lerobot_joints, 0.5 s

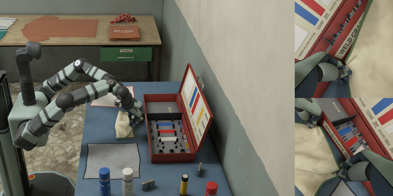R joints 140 5 39 56 58 -52 -42, 589 -133 89, -26 0 -96, 96 13 -26, 0, tips 12 38 104, 19 46 107, 4 34 103, -11 38 102. L joints 129 10 59 75 52 -8 -29, 629 41 12, 7 -2 -100, -98 18 -8, 0, tips 12 -45 103, 18 -41 105, 3 -37 105, -11 -38 102. Torso joints 455. Base. Camera 528 -1606 1132, 8 85 -52, 100 -8 3
{"right_j1.pos": 139.6, "right_j2.pos": 5.1, "right_j3.pos": 39.0, "right_j4.pos": 56.0, "right_j5.pos": 58.1, "right_j6.pos": -52.0, "right_j7.pos": -41.8, "right_grip.pos": 0, "right_thumb_x.pos": 12.4, "right_thumb_y.pos": 38.3, "right_thumb_z.pos": 104.2, "right_index_x.pos": 18.6, "right_index_y.pos": 45.9, "right_index_z.pos": 106.6, "right_middle_x.pos": 3.7, "right_middle_y.pos": 34.3, "right_middle_z.pos": 103.0, "right_ring_x.pos": -10.6, "right_ring_y.pos": 38.1, "right_ring_z.pos": 102.0, "left_j1.pos": 128.8, "left_j2.pos": 9.6, "left_j3.pos": 58.8, "left_j4.pos": 74.7, "left_j5.pos": 52.3, "left_j6.pos": -8.5, "left_j7.pos": -29.4, "left_grip.pos": 0, "left_thumb_x.pos": 11.5, "left_thumb_y.pos": -45.2, "left_thumb_z.pos": 102.6, "left_index_x.pos": 18.2, "left_index_y.pos": -41.3, "left_index_z.pos": 105.2, "left_middle_x.pos": 3.3, "left_middle_y.pos": -37.4, "left_middle_z.pos": 104.7, "left_ring_x.pos": -10.6, "left_ring_y.pos": -37.9, "left_ring_z.pos": 101.8, "t1.pos": 455.2, "forward.pos": 0.0, "left.pos": 0.0, "turn_left.pos": 0.0}

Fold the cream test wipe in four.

{"right_j1.pos": 139.6, "right_j2.pos": 5.2, "right_j3.pos": 39.0, "right_j4.pos": 56.0, "right_j5.pos": 58.1, "right_j6.pos": -52.0, "right_j7.pos": -41.8, "right_grip.pos": 0, "right_thumb_x.pos": 17.8, "right_thumb_y.pos": 72.9, "right_thumb_z.pos": 80.7, "right_index_x.pos": 15.2, "right_index_y.pos": 19.8, "right_index_z.pos": 93.3, "right_middle_x.pos": 4.7, "right_middle_y.pos": 26.9, "right_middle_z.pos": 97.9, "right_ring_x.pos": -10.5, "right_ring_y.pos": 38.5, "right_ring_z.pos": 101.6, "left_j1.pos": 129.3, "left_j2.pos": 9.6, "left_j3.pos": 58.9, "left_j4.pos": 75.1, "left_j5.pos": 53.2, "left_j6.pos": -8.9, "left_j7.pos": -28.9, "left_grip.pos": 22, "left_thumb_x.pos": 13.0, "left_thumb_y.pos": -23.5, "left_thumb_z.pos": 104.3, "left_index_x.pos": 18.5, "left_index_y.pos": -56.2, "left_index_z.pos": 105.3, "left_middle_x.pos": 2.7, "left_middle_y.pos": -55.2, "left_middle_z.pos": 105.6, "left_ring_x.pos": -11.1, "left_ring_y.pos": -56.1, "left_ring_z.pos": 102.7, "t1.pos": 455.2, "forward.pos": 0.1, "left.pos": 0.0, "turn_left.pos": 0.0}
